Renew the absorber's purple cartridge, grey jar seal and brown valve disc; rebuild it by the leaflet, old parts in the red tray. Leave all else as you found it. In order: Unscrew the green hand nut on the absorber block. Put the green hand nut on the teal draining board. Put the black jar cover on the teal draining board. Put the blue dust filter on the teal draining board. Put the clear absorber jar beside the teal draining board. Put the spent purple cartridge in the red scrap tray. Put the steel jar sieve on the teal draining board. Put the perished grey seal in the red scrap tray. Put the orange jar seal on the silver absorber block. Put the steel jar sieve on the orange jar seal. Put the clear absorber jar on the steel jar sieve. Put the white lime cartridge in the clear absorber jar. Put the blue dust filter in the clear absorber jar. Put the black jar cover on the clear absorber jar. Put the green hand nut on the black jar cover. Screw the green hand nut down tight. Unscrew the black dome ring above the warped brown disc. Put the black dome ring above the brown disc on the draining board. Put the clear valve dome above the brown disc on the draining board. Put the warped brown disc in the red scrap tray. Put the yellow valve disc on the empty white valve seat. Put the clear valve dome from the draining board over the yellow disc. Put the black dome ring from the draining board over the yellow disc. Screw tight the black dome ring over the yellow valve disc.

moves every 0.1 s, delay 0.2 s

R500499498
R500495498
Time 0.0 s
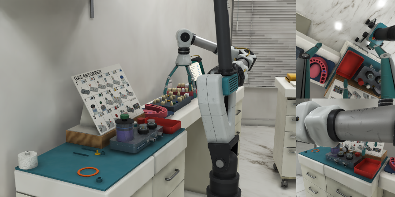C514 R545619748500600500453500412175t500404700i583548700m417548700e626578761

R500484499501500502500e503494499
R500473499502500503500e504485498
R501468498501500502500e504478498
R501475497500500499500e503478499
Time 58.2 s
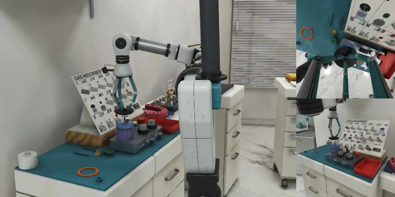C514 R472617667500600500561500579018t500486699i513508699m486508699e560563667

R489531447500509500500
R491540450499509500500
R492545455499509500500
R494550463499509500500i484493494m517491493
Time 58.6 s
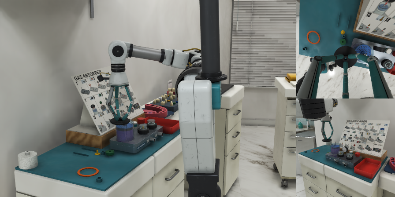C514 R469625649500600501570499571018t500485699i513508699m486508699e555567668

R495552470500509500500i485493495m516491494
R496549478500509500500i485493494m517491493
R498543485500509500500t500512496i482491493m519490492
R500535492500509501500t500514495i480490492m521489491
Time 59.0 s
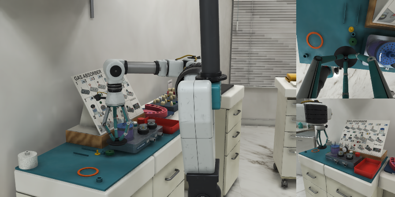C514 R466644637501600500578499563018t500485699i513508699m486508699e549574668

R501528496500509501500t500510497i486493495m516491494
R501519498
R500513498
R500508499
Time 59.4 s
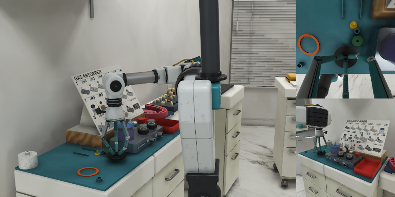C514 R466657634500600500584500554017t500486699i513508699m486508699e547578668

R500505499t500509497
hold
hold
hold
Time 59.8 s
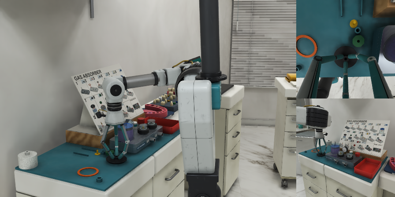C514 R466660634500600500585500553018t500485699i513508699m486508699e547579668

Rt500507498i489495496m512494495
Rt500502500i496498499m504498499
Rt500499500i501500500m499500500
Rt500499500i501501500m499500500
Rt500498500i501501500m499501500
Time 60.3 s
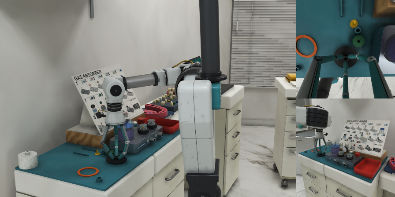C514 R466660634500600500585500553019t500485699i513508699m485508699e547579668

Rt500498500i502501500m498501500
Rt500495500i505503500m496503500
Rt500494500i506503500m495503500
Rt500495500
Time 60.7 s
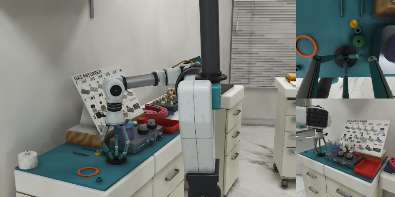C514 R466660634500600500585500553024t500482699i515510700m483509700e547579668

hold
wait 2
R501491499
R501482499500501500500
R501470502500504500500
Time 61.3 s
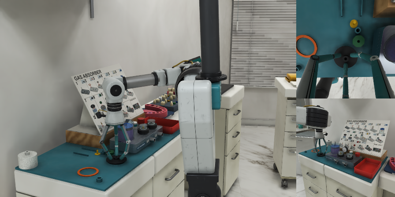C514 R466660634500600500585500553036t500476699i521513700m479512700e547579668

R502462506500506500500t500502500i498498500m503499500
R504455513500508500500t500503500i496497499m505497499
R505450519500509500500t500508498i489493497m511493497
R507451525500509500500t500501500i498499500m502499500
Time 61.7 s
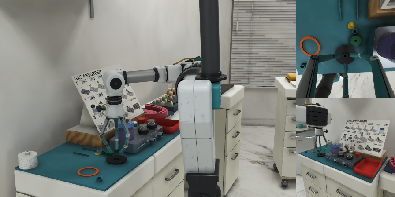C514 R466652635500600500587500550035t500476699i521512700m479512700e548576668

R507453531500509500500i503502501m497502501
R509458536500509499500
R509462540500509499500
R510470542500509500500
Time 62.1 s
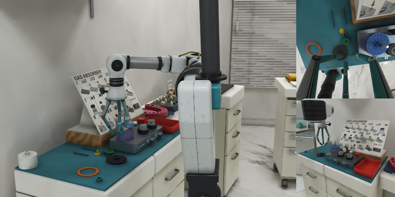C514 R468635644499600500592501540025t500480699i516509699m484509699e553569668

R510477542501509500500
R510486538501509500500
R508494533501509500500
R506501526500509500500
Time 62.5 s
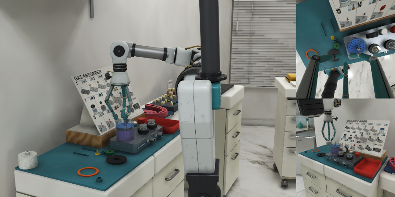C514 R471623659500600499596500529030t500479699i519511699m482511699e559564667

R505505518500509500500
R503508509
R502510503501503500500
R500510500
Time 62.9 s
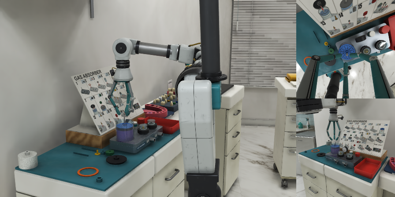C514 R473623670500600499598500518030t500479699i519511699m482511699e562561667

R500509498e501502500
Re501503500
hold
R501499499
